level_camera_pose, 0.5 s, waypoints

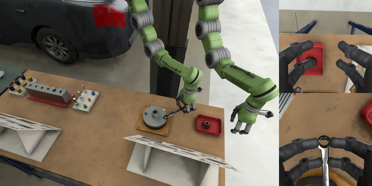R 224 842 593, -2 100 -3, 45 -2 -89, 13, tips 18 -16 130, 18 13 130, -18 10 131, -18 -12 130. L 425 740 414, 0 100 0, -29 0 -96, 40, tips 18 28 147, 18 -28 147, -18 -28 147, -18 28 147. Base. Camera 885, -3 76 65, 100 4 0
R556711398498600497545498411013t500500500i500500500m500500500r500500500 L606685353500600500471500404040t500500500i500500500m500500500r500500500 B500500500

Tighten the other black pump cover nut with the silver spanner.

R558710402498600497546498411000t500516489i500477483m500479484r500523484 L606685354500600500471500404040
